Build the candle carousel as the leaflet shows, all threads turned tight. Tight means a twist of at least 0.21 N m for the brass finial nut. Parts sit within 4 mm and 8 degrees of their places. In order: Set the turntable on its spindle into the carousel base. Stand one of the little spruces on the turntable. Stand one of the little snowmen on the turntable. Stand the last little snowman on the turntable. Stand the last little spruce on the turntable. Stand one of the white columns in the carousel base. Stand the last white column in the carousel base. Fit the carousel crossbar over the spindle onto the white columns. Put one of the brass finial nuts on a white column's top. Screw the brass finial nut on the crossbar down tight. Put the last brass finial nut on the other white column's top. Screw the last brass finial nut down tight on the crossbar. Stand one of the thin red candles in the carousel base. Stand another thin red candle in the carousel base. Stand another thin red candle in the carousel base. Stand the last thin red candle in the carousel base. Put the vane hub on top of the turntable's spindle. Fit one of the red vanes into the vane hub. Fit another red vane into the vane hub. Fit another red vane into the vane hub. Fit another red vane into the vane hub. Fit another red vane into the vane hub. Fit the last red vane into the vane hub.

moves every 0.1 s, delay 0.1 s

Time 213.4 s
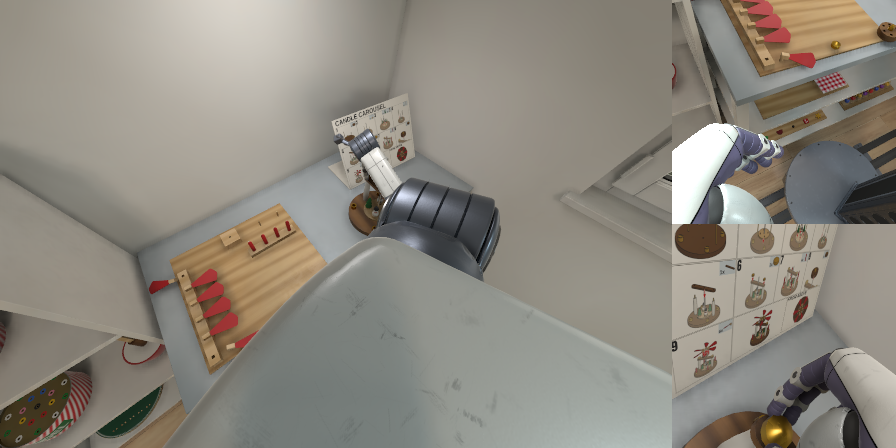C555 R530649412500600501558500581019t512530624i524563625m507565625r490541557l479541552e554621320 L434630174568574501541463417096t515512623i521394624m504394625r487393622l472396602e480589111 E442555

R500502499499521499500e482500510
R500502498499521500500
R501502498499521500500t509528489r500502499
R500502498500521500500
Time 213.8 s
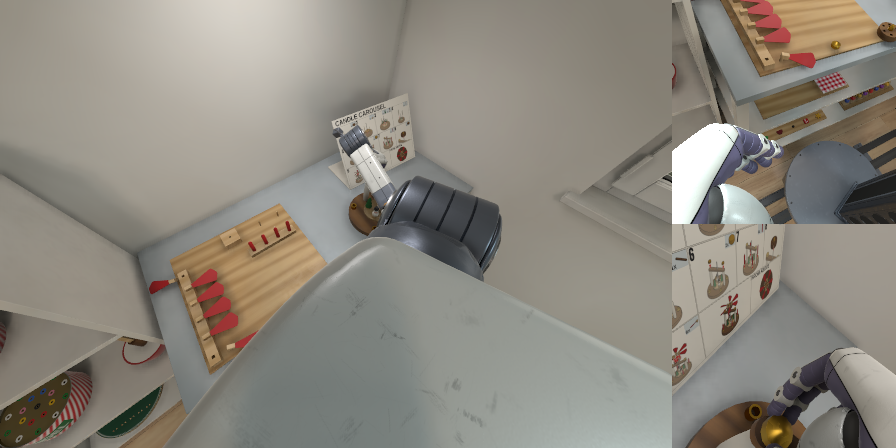C555 R531649412500600500579500561019t512530624i524563625m507565625r490541556l478542551e547622324 L434630174568574501541463417096t515512623i521394624m504394625r487393622l472396602e480589111 E442555

R500501499500521500500
R500502499499521500500
R500502499499521500500t511529488
R500502499499520500500
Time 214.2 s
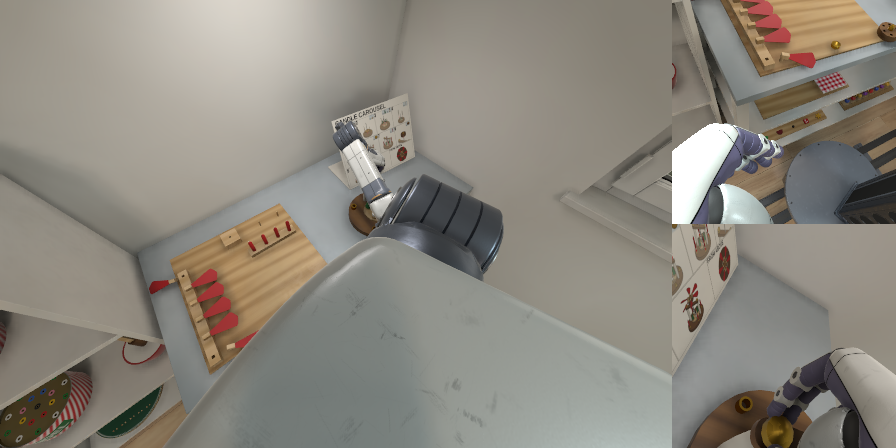C555 R531649412500600500593500536019t511530623i524562625m507565625r490543555l478542551e538621328 L434630174568574501541463417096t515512623i521394624m504394625r487393622l472396602e480589111 E442555

R500501499500513500500
Rt514529488i498486495m498483493
hold
hold
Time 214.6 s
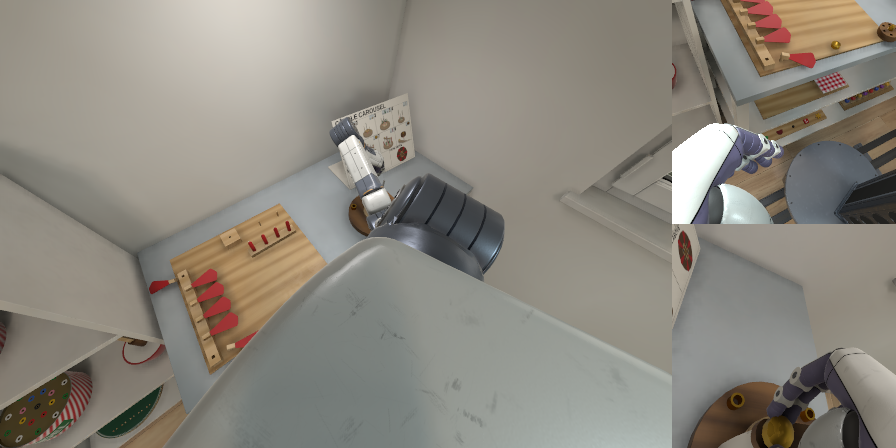C555 R531649412500600500598500519019t510530623i524562625m507566625r490543555l478542551e533620331 L434630174568574501541463417096t515512623i521394624m504394625r487393622l472396602e480589111 E442555

Rt509517495i498492498m499490496
Rt500501500i499499500m500499500
Rt499498500i499502500m501502500
Rt500496500i499504500m501504500
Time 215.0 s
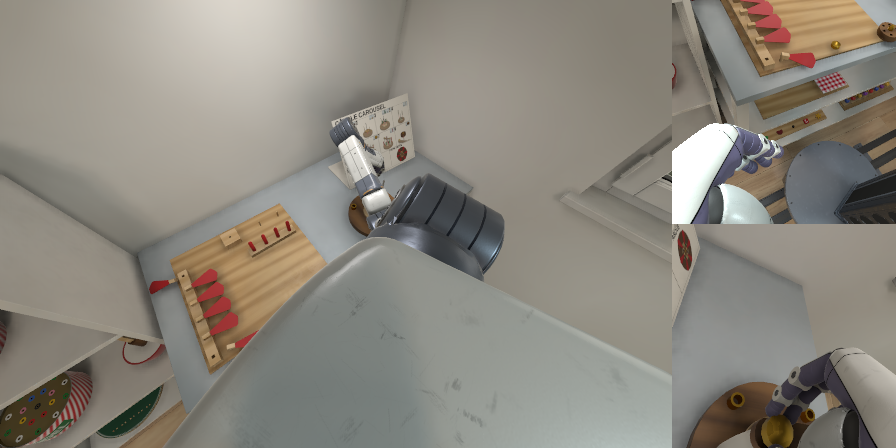C555 R531649412500600500598500519021t510529624i525563626m507567626r490543555l478542551e533620331 L434630174568574501541463417096t515512623i521394624m504394625r487393622l472396602e480589112 E442555

Rt502495500i499506500m500505500r500499502l500499501
Rt504495501i499506500r500498504l500499503
Rt504497501m499500500r500498507l501498506
Ri500501500r500500505l500500504
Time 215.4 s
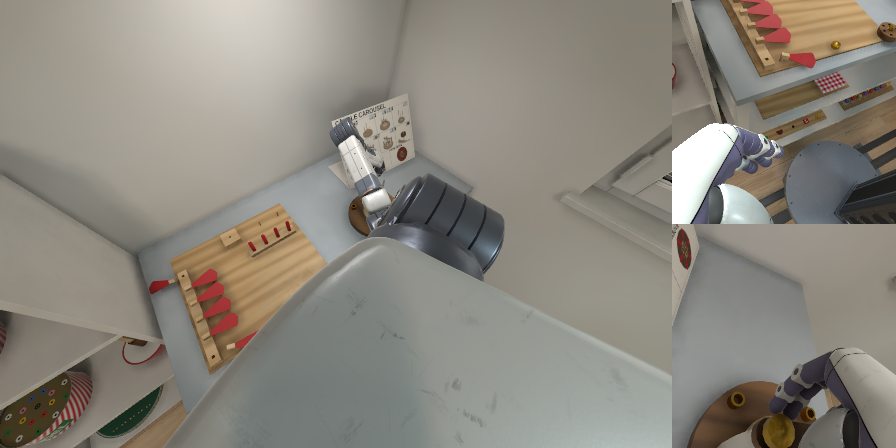C555 R531649412500600500598500518032t512524624i524569625m507572626r490541558l478541552e533620331 L434630174568574501541463417096t515512623i521394624m504394625r487393622l472396602e480589111 E442555

R500499500500493500500r500499503l500500502
R500498499500479500500t501501500r500500502l500500502e523504489
R501498498500467500500r500500502
R501499497500462500500r500500502
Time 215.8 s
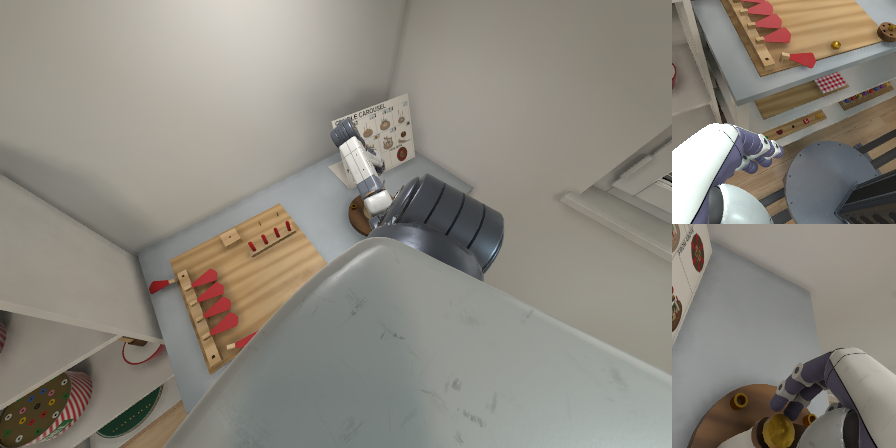C555 R531649412500600500595500530031t514523625i524570625m507570626r490541563l478540556e537621329 L434630174568573501541463417096t515512623i521394624m504394625r487393622l472396602e480589111 E442555

R501500499500468500500t501506500i500495500m500494500r500499503l501499503
R500500500500483500500
Ri500495500m500494500
Rt500501500i500499500m500499500
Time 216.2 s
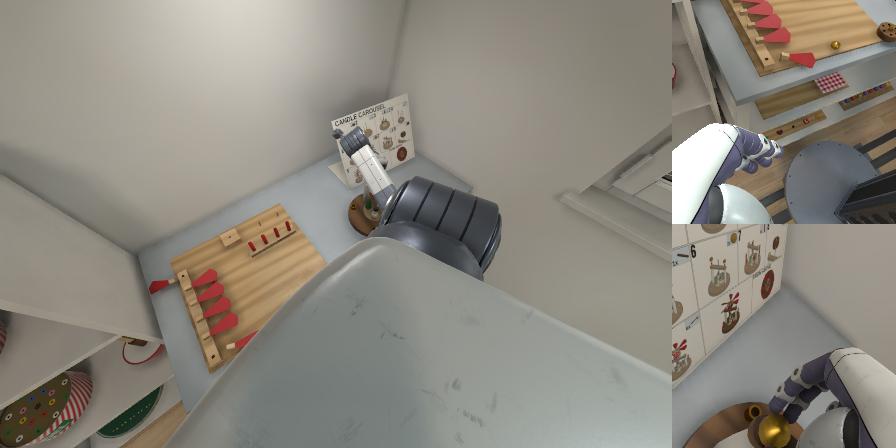C555 R531649411501600500575500567024t515527625i524567626m507566626r490540566l479539559e548622323 L434630174568574501541463417096t515512623i521394624m504394625r487393622l472396602e480589112 E442555

Rt501511497i499494498m499494497r500500499l500500499
Rt502522493i498489497m499489495r500500497l500500497
Rt504531488i498485495m499484493l501500497
Rr500500497
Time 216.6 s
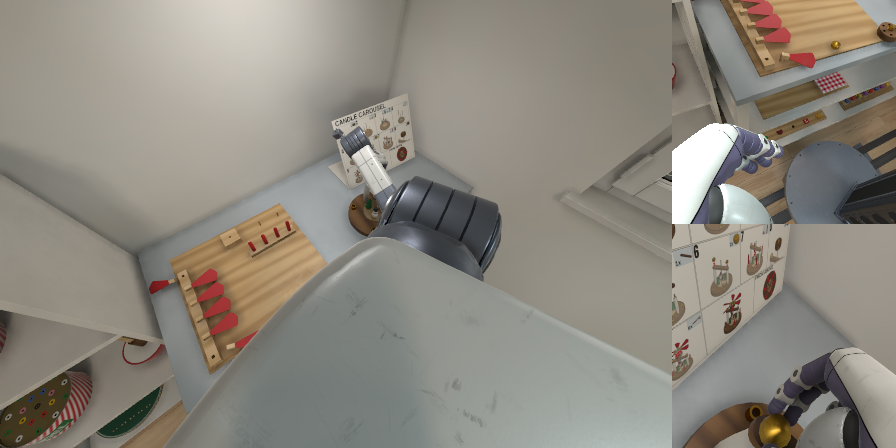C555 R531649411501600500574500567021t515529624i524565625m506565625r490540565l479539559e549622322 L434630174568574501541463417096t515512623i521394624m504394625r487393622l472396602e480589111 E442555

R500500500500503500500t504530488i498485495m500484493r500500497l501501497
R500500500500510500500r500500497
R499501500500516500500i497485495r500500497
R499501501500519500500r500500497l500500498
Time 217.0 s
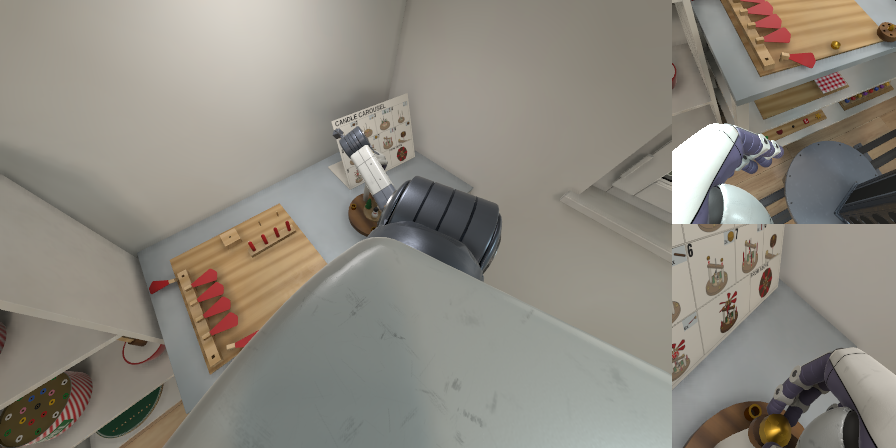C555 R531649411501600500578500562019t514530624i525564625m507564625r490540561l479540555e547622323 L434630174568574501541463417096t515512623i521394624m504394625r487393622l472396602e480589111 E442555

R500501500500520500500
R500501500500519500500t508530488r500501497l500500498
R500501499499519500500e485497511
R500501499499520500500t512530488l500501499
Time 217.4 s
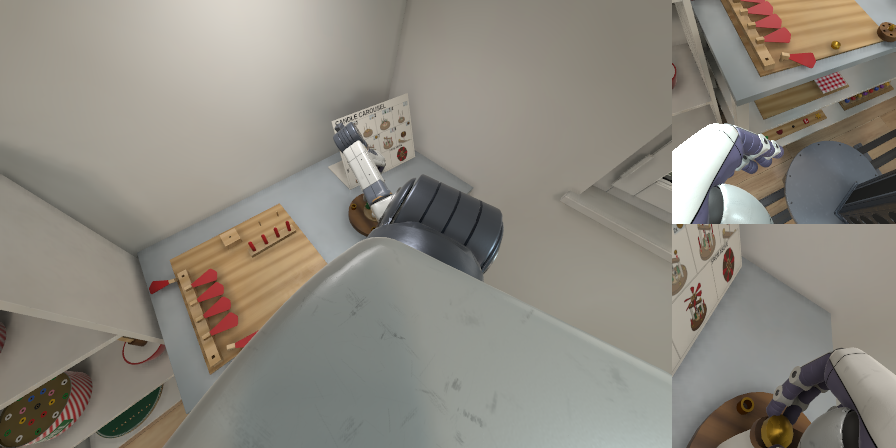C555 R531649412500600500592499539018t509531624i525562625m507566625r491540558l479540553e539622327 L434630174568574501541463417096t515512623i521394624m504394625r487393622l472396602e480589111 E442555

R500501498500516500500
R500501498500509500500t516529488m498481492r499501499l500501499
R501501497
hold
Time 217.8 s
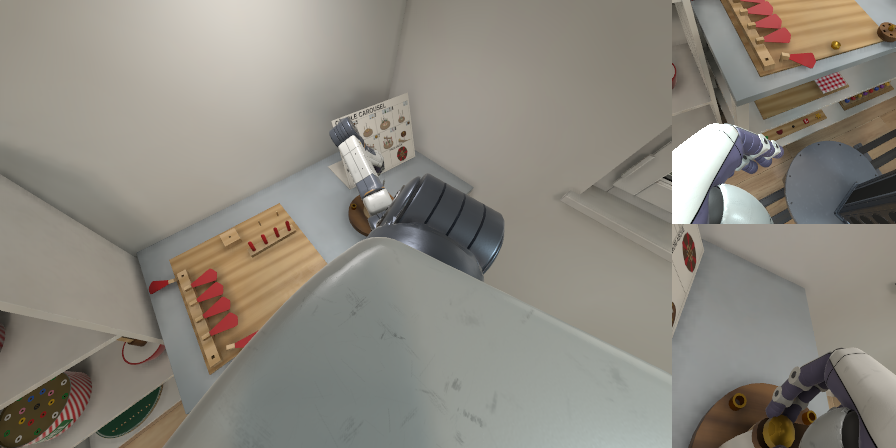C555 R531649412500600500598499520018t508531623i525561625m508566625r490541557l479541552e534620330 L434629174568574501541463417096t515512623i521394624m504394625r487393622l472396602e480589111 E442555

Rt517530488r500502499l500501499
Rt514524491i497490496m498484494r500501500
Rt505509498i499496499m499494498l501500500
Rt499499500i500501500m500501500r500499500l500499501
Rt499497500i500503500m501503500r500499500
Rt500495500i500505500m501505500
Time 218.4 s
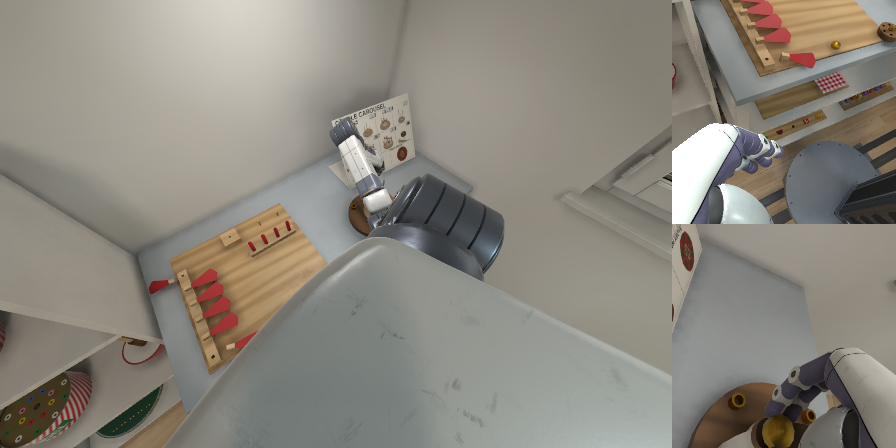C555 R531649412500600500598500520021t509529624i526563625m507567626r490542556l478541551e534620330 L434629174568574501541463417096t515512623i521394624m504394625r487393622l472396602e480589111 E442555

Rt503493500i499507500m500506500r500498503l501499503
Rt505494500i499507500m499502499r500499506l501499503
Rt505497500i498504500l501498504
Rm499498500r500500503l500499505
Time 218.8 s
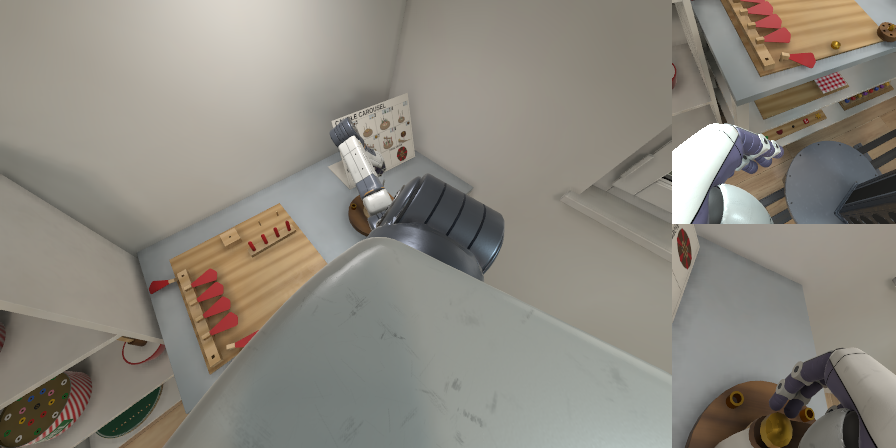C555 R531649411500600500598500519034t512522624i525571625m507572625r490540560l478540554e534620330 L434629174568574501541463417096t515512623i521394624m504394625r487393622l472396602e480589111 E442555

Ri499499500r500500502
Rr500500502
Rt501501501r500500502l501500502
Rr500500502
Rr500500502
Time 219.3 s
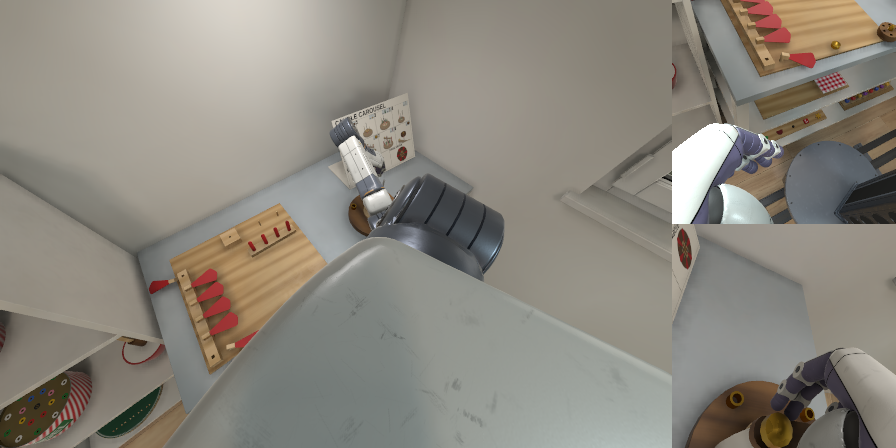C555 R531649411500600500598500519033t514523624i523571625m506571625r490540564l479539559e534620330 L434629174568574501541463417096t515512623i521394624m504394625r487393622l472396602e480589111 E442555

R500495500
R500485500
R498476497500499500500t500496500i500504501m500504500
R494474491500496500500e485504495
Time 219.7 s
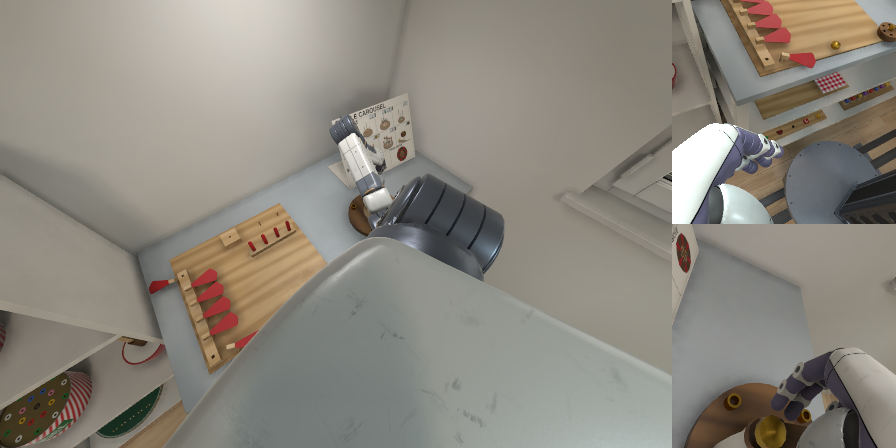C555 R531645411500600500598500519032t515523625i523571625m506571625r490540566l479539560e534620331 L434629174568574501541463417096t515512623i521394624m504394625r487393622l472396602e480589111 E442555

R486480479500491500500i500503500e474515480
R476492464499485500500e478523465
R469503452499478500500e489527452
R466511446500472500500e502526442
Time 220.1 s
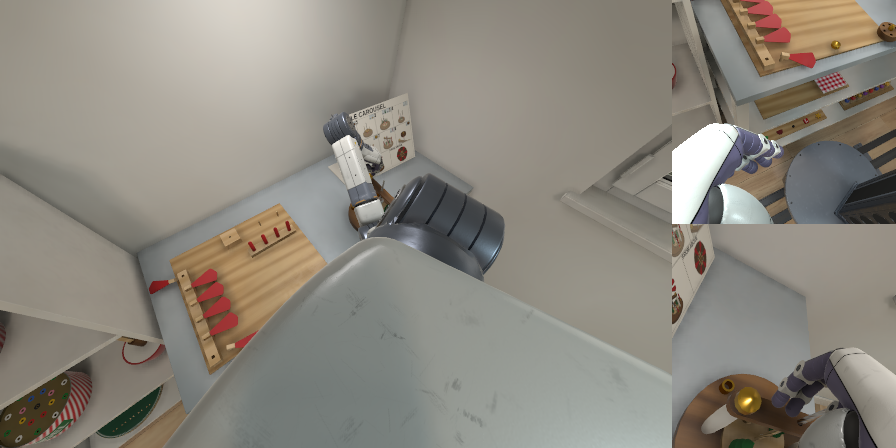C555 R524639400500600500594500535040t515519625i523574625m506575625r490540566l479539560e528625324 L434630174568574501541463417096t515512623i521394624m504394625r487393622l472396602e480589111 E442555

R466516445500468500500
R466520444500464500500
R466521445499461500500e534509443
R467520449500460500500e551498458
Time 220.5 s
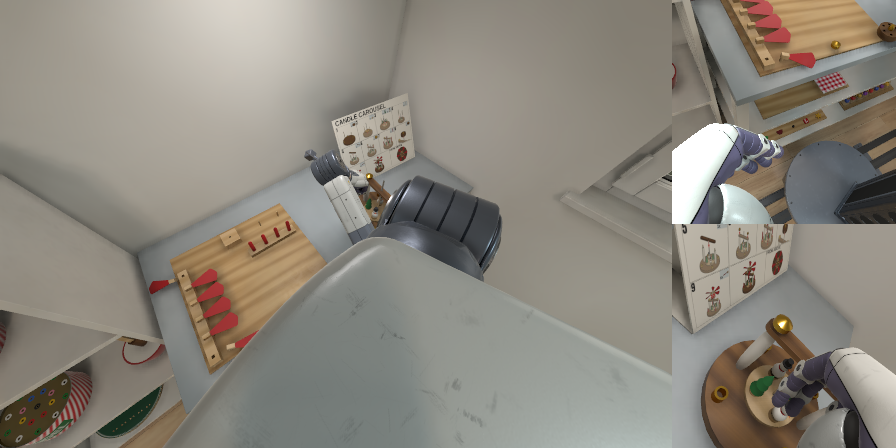C555 R509646378501600500567499574040t515519625i523574625m506575625r490540566l479539560e532634300 L434630174568574501541463417096t515512623i521394624m504394625r487393622l472396602e480589111 E442555

R467520451500460501500e562489474
R469521451499460501500e558484479
R469521451498460501500e548483481
R469520451499459500500
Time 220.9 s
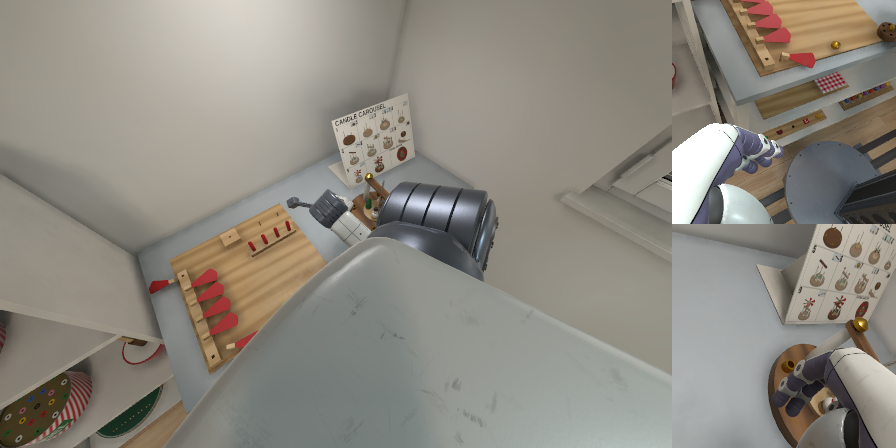C555 R496654357501600500517499599040t515519625i523574625m506575625r490540566l479539560e554631286 L434630174568574501541463417096t515512623i521394624m504394625r487393622l472396602e480589111 E442555

R468520451499459500500e534483488
R467520450499459501500e529484496
R466520449499460501500e524486507
R466520448500461501500e518489517
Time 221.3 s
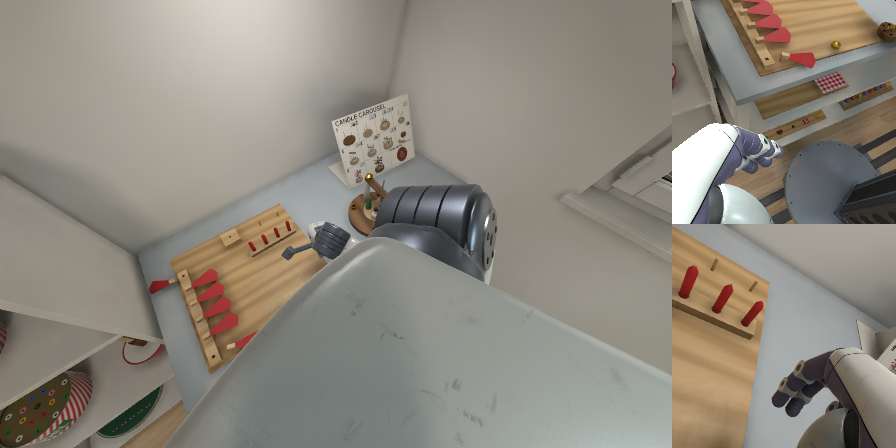C555 R483661336501600500460500592040t515519625i523574625m506575625r490540566l479539560e568624281 L434630174568574501541463417096t515512623i521394624m504394625r487393622l472396602e480589112 E442555

R465520446500462501500
R465519445500465500500
R465517445499469500500
R467513449499474500500
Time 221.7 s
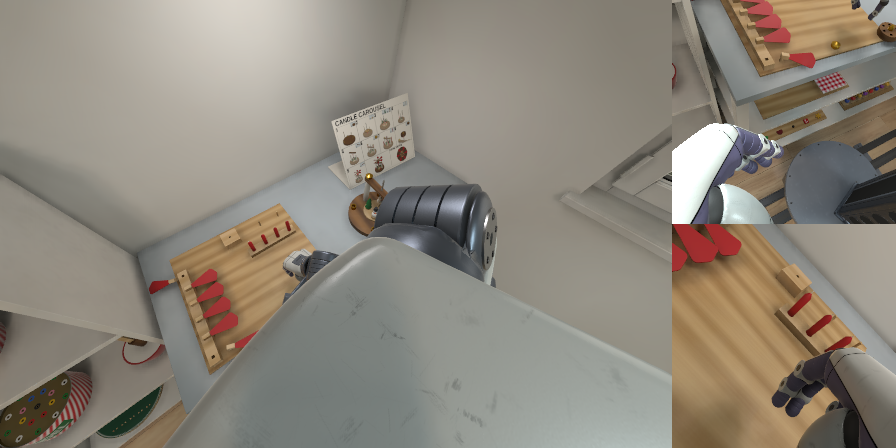C555 R469669313500600501420500560040t515519625i523574625m506575625r490540566l479539560e571622287 L434630174568574501541463417096t515512623i521394624m504394625r487393622l472396602e480589111 E442555

R472509457500481500500
R479506468500488500500
R487503481500493500500
R494502492
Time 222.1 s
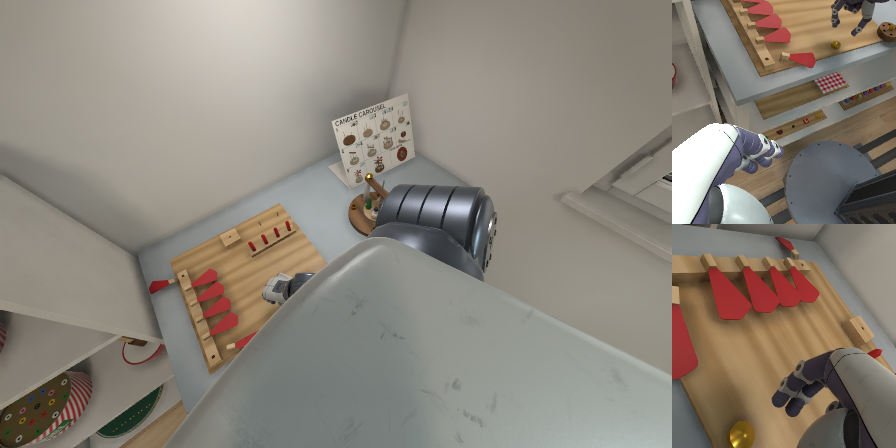C555 R458672297500600500408500539040t515519625i523574625m506575625r490540566l479539560e564626288 L434630174568574501541463417096t515512623i521394624m504394625r487393622l472396602e480589111 E442555

hold
hold
R500500501
R500501501
R500508500
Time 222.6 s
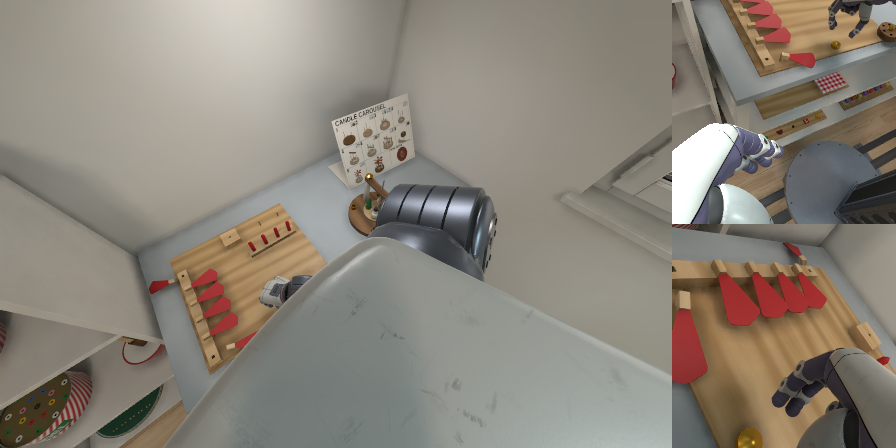C555 R457672296500600500407500537040t515519625i523574625m506575625r490540566l479539560e563627288 L434630174568574501541463417096t515512623i521394624m504394625r487393622l472396602e480589111 E442555

R501517500499501500500
R501523500
R501524501
R501520500500500501500
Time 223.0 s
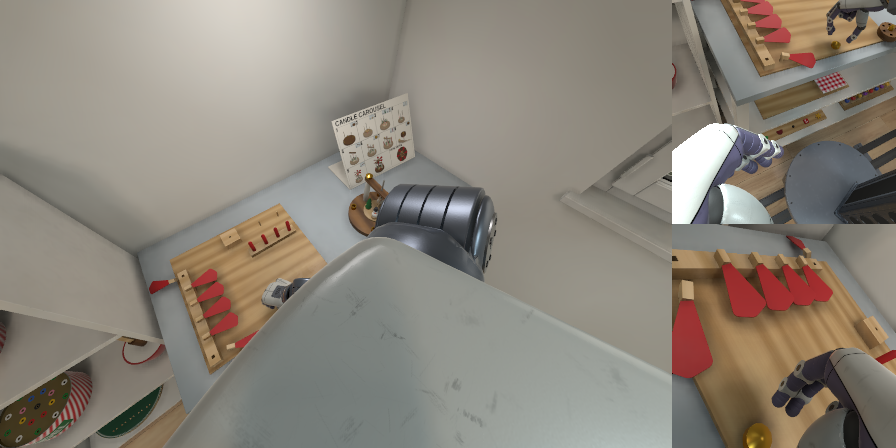C555 R458678296500600500407501538040t515519625i523574625m506575625r490540566l479539560e563627288 L434630174568574501541463417096t515512623i521394624m504394625r487393622l472396602e480589111 E442555

R500516500
R500509500
hold
hold
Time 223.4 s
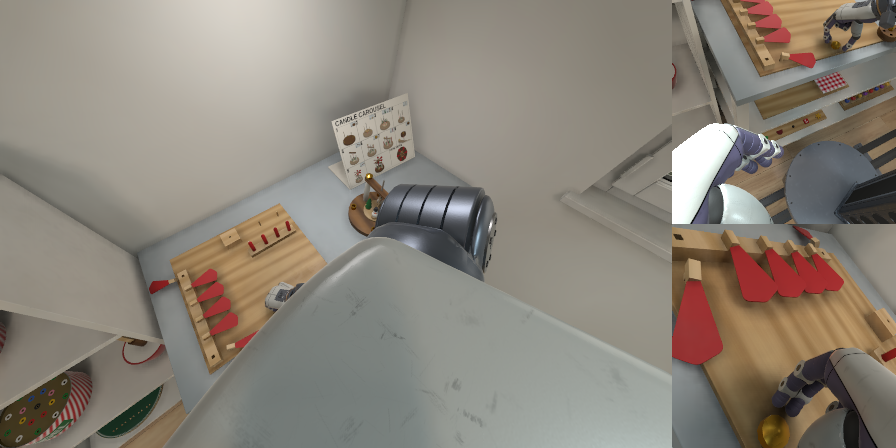C555 R458685296500600500407500538040t515519625i523574625m506575625r490540566l479539560e563627287 L434630174568574501541463417096t515512623i521394624m504394625r487393622l472396602e480589111 E442555

Rt500506500i500496500m500495500
Rt500507500i500495500
Rm500495500
Rt500506500i500495500m500494500
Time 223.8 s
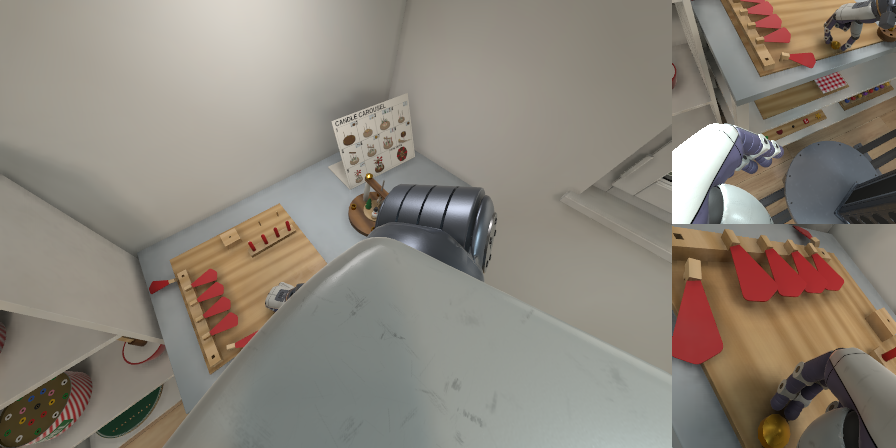C555 R458685296500600500407500538031t515525625i523570625m506570626r490540566l479539560e563627287 L434630174568574501541463417096t515512623i521394624m504394625r487393622l472396602e480589111 E442555

Rt500505500i500495500m500495500
Rt500505500m500494500
Rt500500499i501500500m500497500
Rt501505499i500499500m500498499l500500499
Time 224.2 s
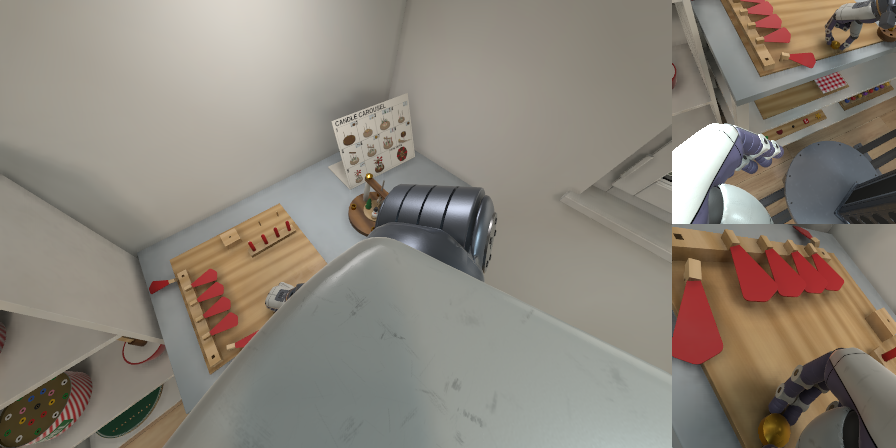C555 R458685296500600500407500538023t515528625i524567626m506565626r490540566l479539560e563627287 L434630174568574501541463417096t515512623i521394624m504394625r487393622l472396602e480589111 E442555

Rt501510497i499497499m500497498r500500497l500500498
Rt501509498l501500497
Rt500507498r500500497
Rt500506499i500496499m500496499r500500497l501500497
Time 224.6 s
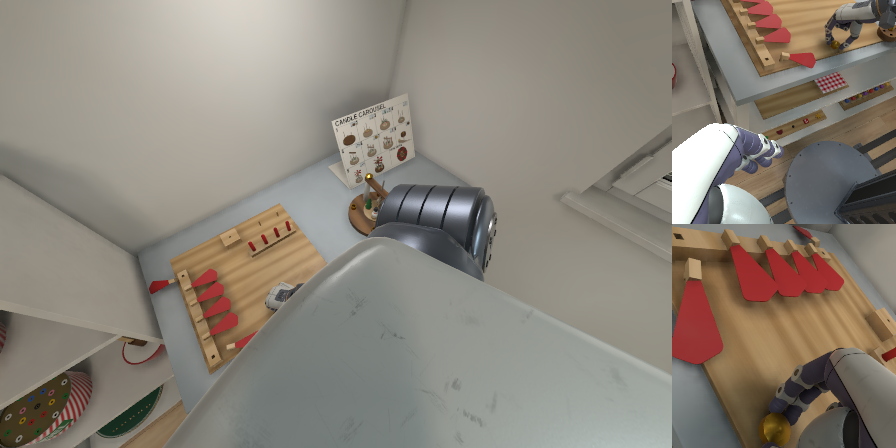C555 R458685296500600499407500538022t515529624i523567625m506566625r490540563l479539557e563627287 L434630174568574501541463417096t515512623i521394624m504394625r487393622l472396602e480589111 E442555

Rr500500497
Rl500500498
Rt500507498r500501498l500501498
hold
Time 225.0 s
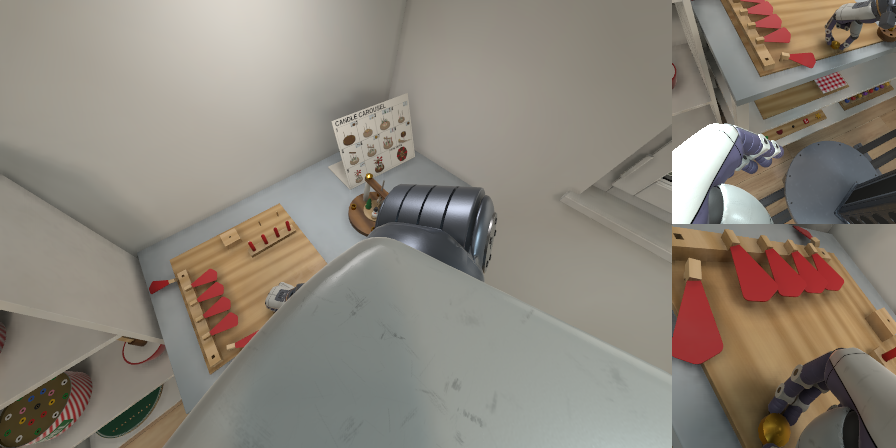C555 R458685296500600500407500538022t515529625i524566625m507565626r490540560l479539555e563627287 L434630174568574501541463417096t515512623i521394624m504394625r487393622l472396602e480589111 E442555

R500494500t500508498r500501498
R501483501500499500500l500501499
R507471506500498500500t501508498m500496498r499501499
R519462517500496500500r499501499l500501499
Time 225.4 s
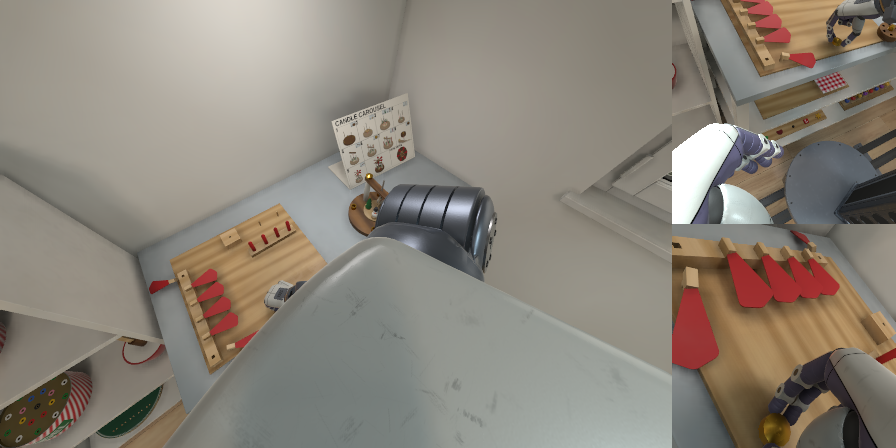C555 R459678297499600500407500537021t515529624i524566625m507565626r490541558l479541553e565626289 L434630174568574501541463417096t515512623i521394624m504394625r487393622l472396602e480589111 E442555

R532459528500495500500m499495498l500501499e532473544
R541462537500493500500r500501499
R547467541500491499500t501509498i499496499r500501499l500500499
R549471543500489499500r500501498l500500499
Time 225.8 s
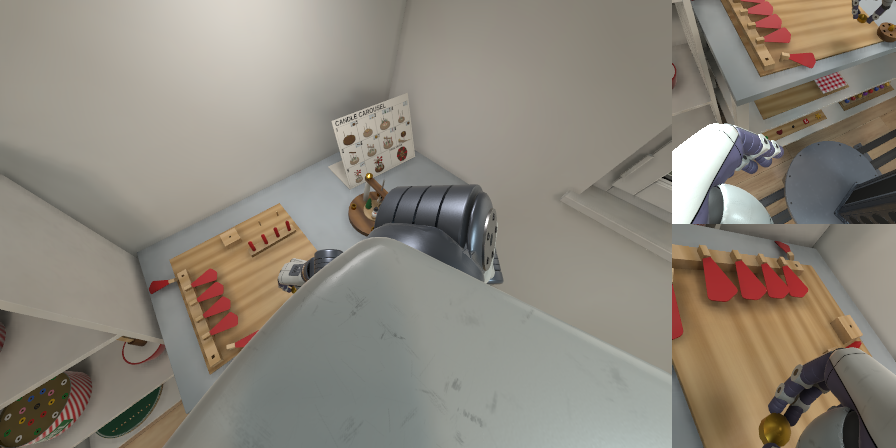C555 R474662311500600500404500528021t515529624i524566625m506565625r490542557l478541552e581609310 L434629174568574501541463417096t515512623i521394624m504394625r487393622l472396602e480589111 E442555

R548475541500488500500e539413551
R544479538500489500500e531420529
R541482536500490500500e525436507
R536486533500491500500e522469480
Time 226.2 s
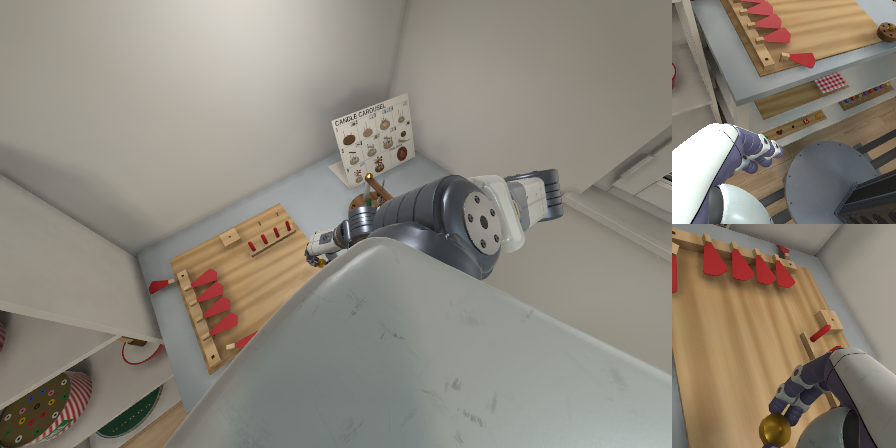C555 R491654325500600499401500513021t515529624i523566625m506565625r490543556l478541551e592583323 L434630174568573501541463417096t515512623i521394624m504394625r487393622l472396602e480589111 E442555

R531489528500492500500e520499461
R529490525500493500500e515511459
R532489527500492499500e510511465
R540488536500490499500e505515468
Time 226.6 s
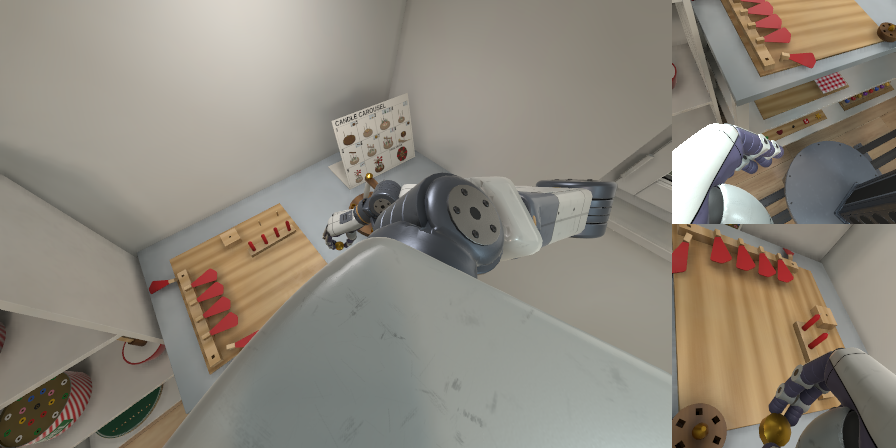C555 R506648339500600499400500501021t515529624i523566625m506565625r490543556l478541551e601577309 L434630174568574501541463417096t515512623i521394624m504394625r487393622l472396602e480589112 E442555

R547486543500488500500e499524471
R552486546500487501500e492533479
R553487545500487500500e485537492
R553489546500488500500e479537505
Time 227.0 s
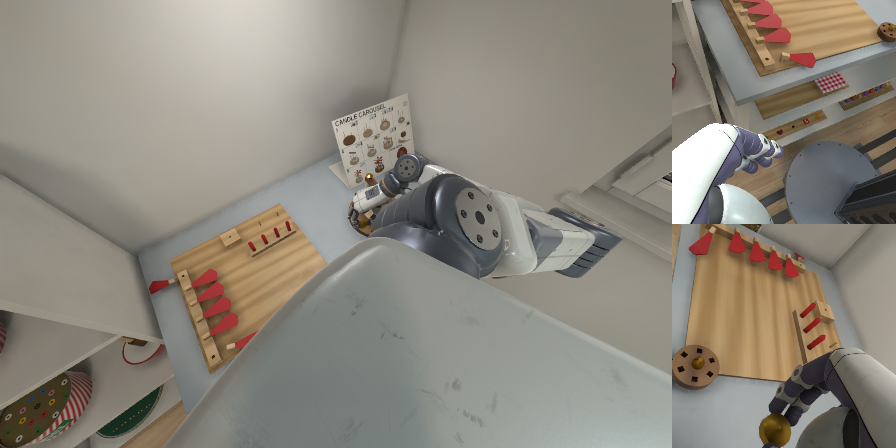C555 R524643354499600500401499486021t515529624i523566625m506565625r490543556l478541551e600586300 L434630174568574501541463417096t515512623i521394624m504394625r487393622l472396602e480588111 E442555

R551491546500490499500t500508498r500501500e483521518
R549494543500492499500
R543496538500494498500
R532497529500496499500
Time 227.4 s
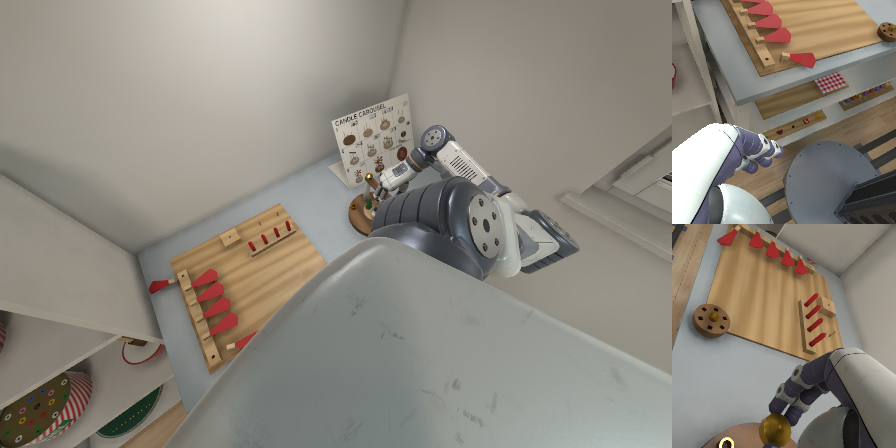C555 R545640372498600499404498473021t515529624i523566625m506565625r490543556l478541551e594594305 L434630174568574501541463417096t515512623i521394624m504394625r487393622l472396602e480589111 E442555

R520498519500497499500
R509500509
hold
hold
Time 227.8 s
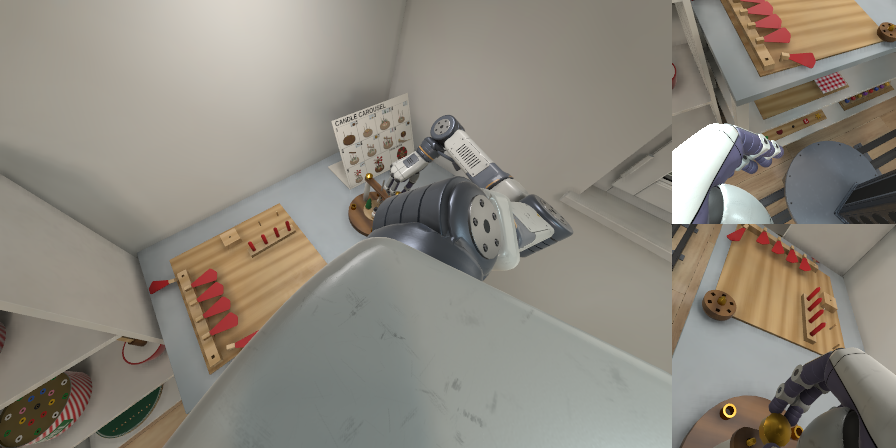C555 R552639379498600499405498470021t514529624i523566625m506565625r490543556l478541551e593591312 L434630174568574501541463417096t515512623i521394624m504394625r487393622l472396602e480589111 E442555

hold
R501505500499500499500
R502509500
R501511500
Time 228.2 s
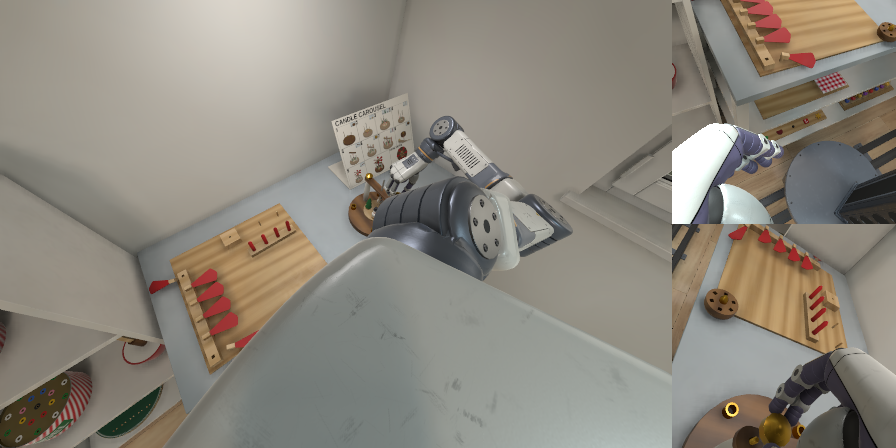C555 R552641379499600498405499470021t514529624i523566625m506565625r490543556l478541551e593591313 L434630174568574501541463417096t515512623i521394624m504394625r487393622l472396602e480589111 E442555

R500509500
R500509500
R500509500
R500509500
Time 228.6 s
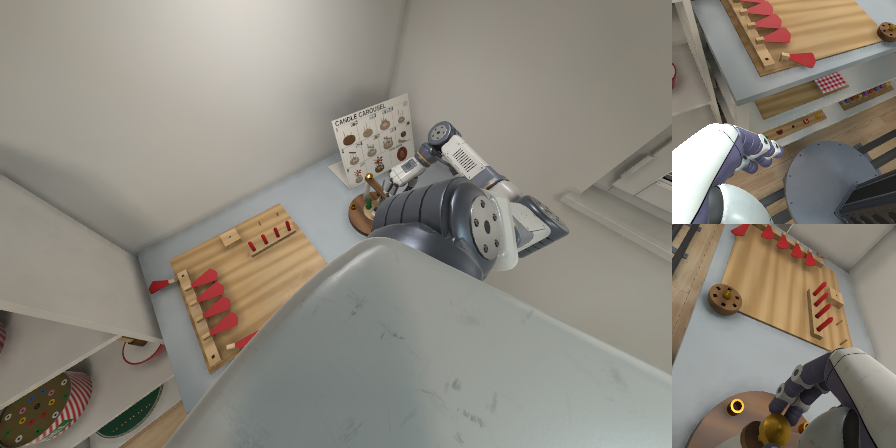C555 R552645379500600498405499470021t514529624i523566625m506565625r490543556l478541551e593593313 L434630174568574501541463417096t515512623i521394624m504394625r487393622l472396602e480589111 E442555

R500507500
R500504500
hold
hold
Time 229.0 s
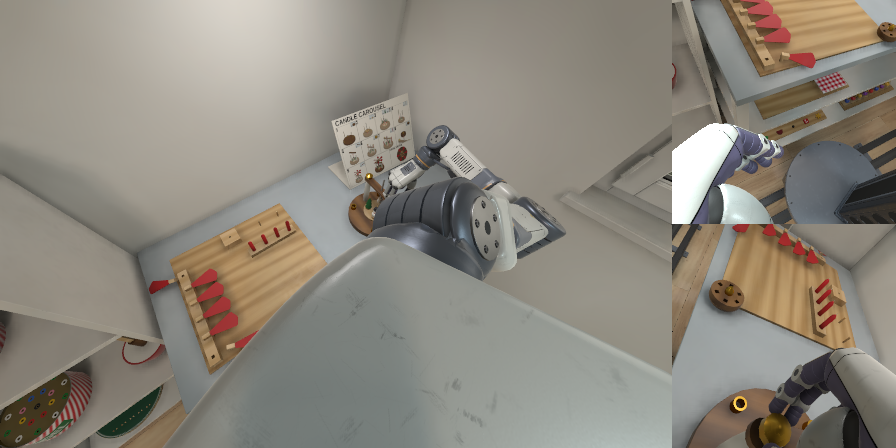C555 R552647379500600498405499470021t514529624i523566625m506565625r490543556l478541551e592593313 L434630174568574501541463417096t515512623i521394624m504394625r487393622l472396602e480589111 E442555

Rt499508498i500496499
hold
R500500500
R500502500
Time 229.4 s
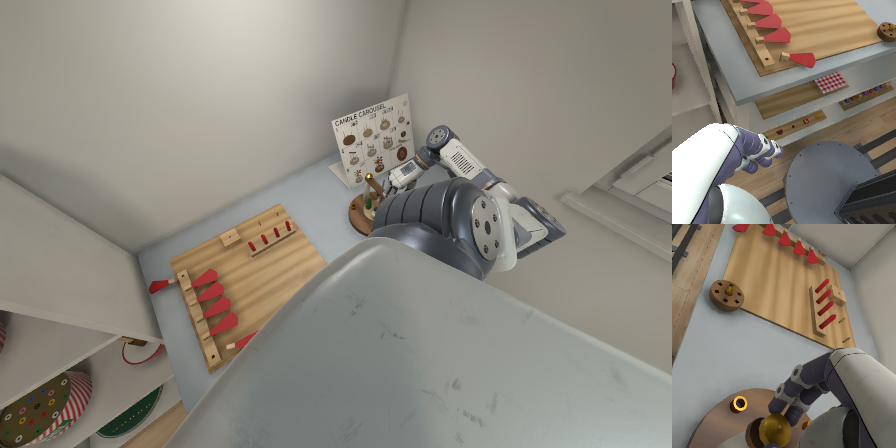C555 R552647379500600498405499470021t514529624i524566625m506565625r490543556l478541551e592594313 L434630174568574501541463417096t515512623i521394624m504394625r487393622l472396602e480589111 E442555

R500502500499511501500
R500501499500530501500
R500500499500545500500
R501500499500551500500
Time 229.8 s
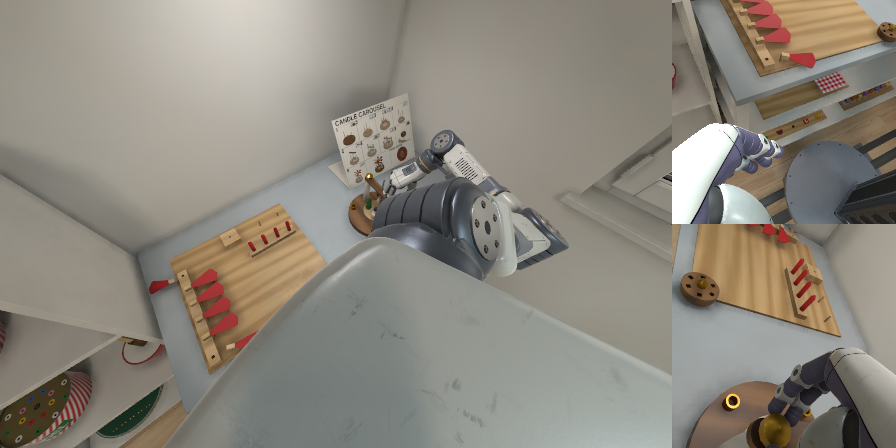C555 R552648378498600498400498496021t512529624i524565625m506565625r490543556l478541551e592596307 L434630174568574501541463417096t515512623i521394624m504394625r487393622l472396602e480589111 E442555

R500500499500552500500t503509498
R500501499500552500500
R500501499500551500500
R500500499501551500500
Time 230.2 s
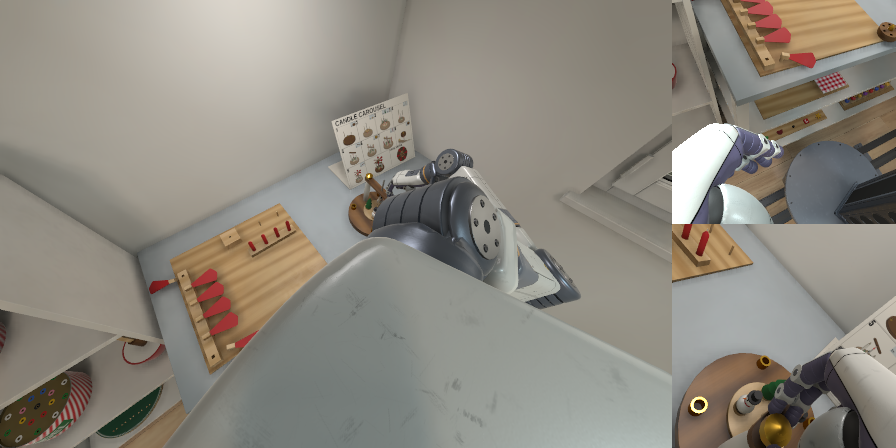C555 R552648378498600499430499571021t512530624i524566625m506565625r490543556l478541551e591604285 L434630174568574501541463417096t515512623i521394624m504394625r487393622l472396602e480589111 E442555

R499500499501550499500e474528472
R499500500500551500500t504508498i499496499
R499501500500552500500
R499501500500552499500
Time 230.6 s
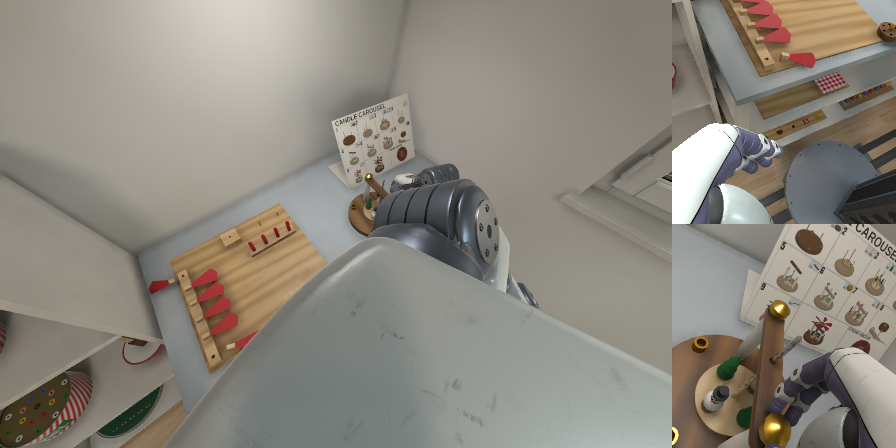C555 R552648378497600501485499599021t514529624i524566625m506565625r490543556l478541551e583613277 L434630174568574501541463417096t515512623i521394624m504394625r487393622l472396602e480589111 E442555

R499500500500551499500
R499500500500552500500
R499501501499551500500
R499501501499551499500
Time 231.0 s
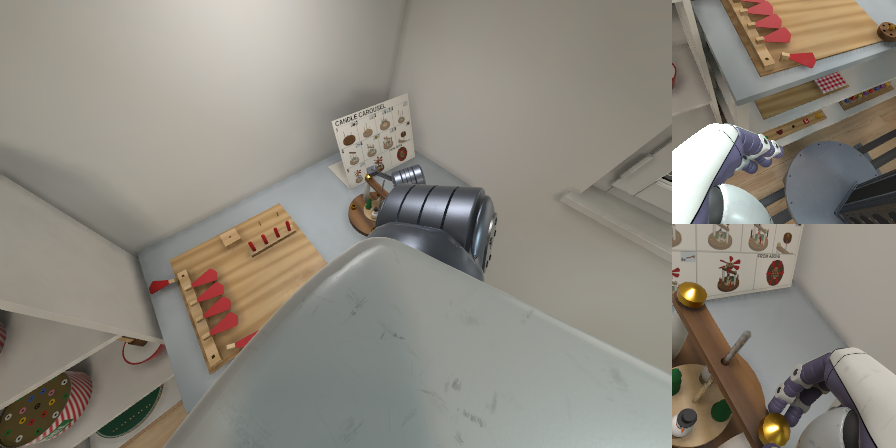C555 R552648378498600503554498584021t515529624i524566625m506565625r490543556l478541551e561628279 L434630174568574501541463417096t515512623i521394624m504394625r487393622l472396602e480589111 E442555

R499500501499551499500
R499500501499552499500e452507541
R499500501499541500500
R499500501499522499500
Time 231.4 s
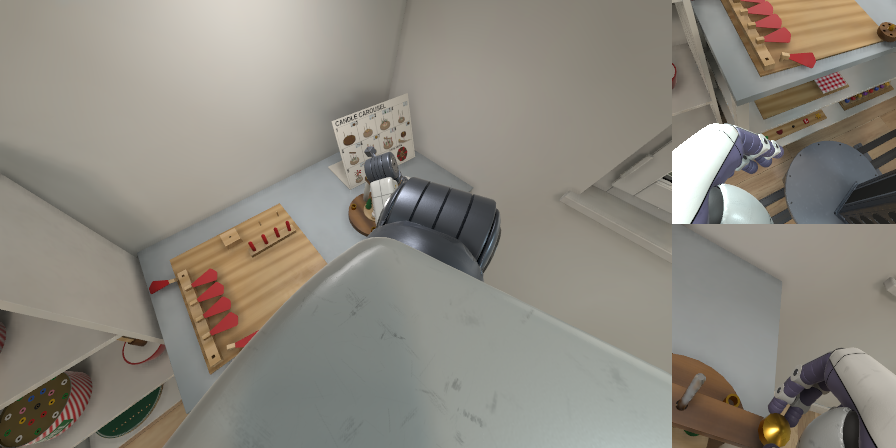C555 R552648378501600503596499528021t514529624i524566625m506564625r490543556l478541551e539634292 L434630174568574501541463417096t515512623i521394624m504394625r487393622l472396602e480589111 E442555

hold
hold
hold
Rt501507498i499497499m501498499
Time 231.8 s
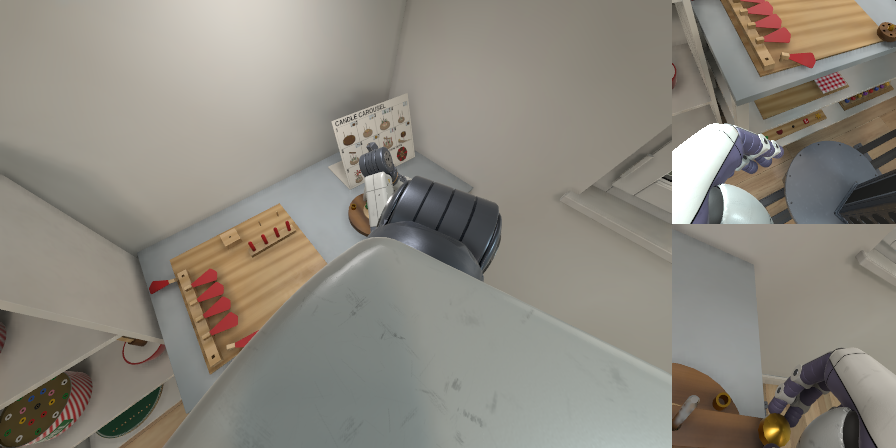C555 R552648378502600502599498517021t514529624i524566625m506564625r490543556l478541551e534634297 L434630174568574501541463417096t515512623i521394624m504394625r487393622l472396602e480589111 E442555

Rt500502500i500499500m500499500
Rt500499500i500501500m500501500
Rt500497500i500503500m499503500
Rt500496500i500505500m500504500
Ri500504500
Rt501497500i500501500m500503500r500498502l500499501
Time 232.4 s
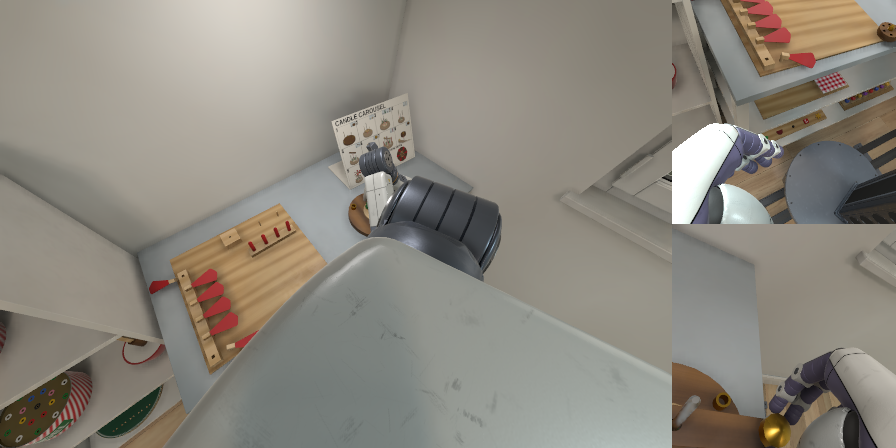C555 R552648378502600502598498517028t514525624i524570625m505568625r490543556l478541551e534634297 L434630174568574501541463417096t515512623i521394624m504394625r487393622l472396602e480589111 E442555

Rm500502500r500498504l501497503
R500500500500496501500i499500500r500498507l501498505
R500499500498478501500i500501500m501501500l501499503
R501497499497458500500l500500502e538497473
